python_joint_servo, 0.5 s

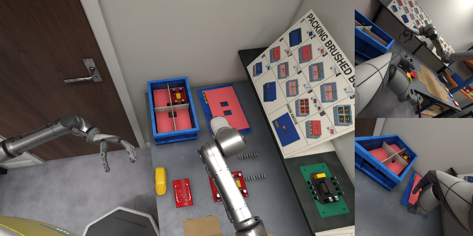R joints 10 52 -23 117 35 -62 16, 583 -357 949, 8 -10 -99, 92 40 4, 20, tips 14 25 134, 16 77 136, 6 47 80, -11 43 71. L joints 19 33 -43 106 113 -56 5, 370 -24 953, -78 -59 -21, -60 80 0, 81, tips 11 -2 134, 24 -100 135, 6 -99 135, -11 -100 132. Torso joints 854. Base. Camera 187 -297 1766, 47 12 -88, 25 -97 0
right.servo_j([0.180, 0.902, -0.407, 2.037, 0.612, -1.077, 0.272])
right.gripper.move(0.020)
right.move_thumb(0.014, 0.025, 0.134)
right.move_index(0.016, 0.077, 0.136)
right.move_middle(0.006, 0.047, 0.080)
right.move_ring(-0.011, 0.043, 0.071)
left.servo_j([0.338, 0.583, -0.755, 1.851, 1.969, -0.986, 0.087])
left.gripper.move(0.081)
left.move_thumb(0.011, -0.002, 0.134)
left.move_index(0.024, -0.100, 0.135)
left.move_middle(0.006, -0.099, 0.135)
left.move_ring(-0.011, -0.100, 0.132)
torso.move(0.854)
base.move(0.000, 0.000, 0.000)

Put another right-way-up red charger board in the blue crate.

right.servo_j([-0.112, 1.021, -0.298, 2.027, 0.687, -0.825, 0.145])
right.gripper.move(0.021)
right.move_thumb(0.014, 0.026, 0.134)
right.move_index(0.016, 0.076, 0.136)
right.move_ring(-0.011, 0.043, 0.070)
left.servo_j([0.339, 0.582, -0.756, 1.849, 1.969, -0.987, 0.087])
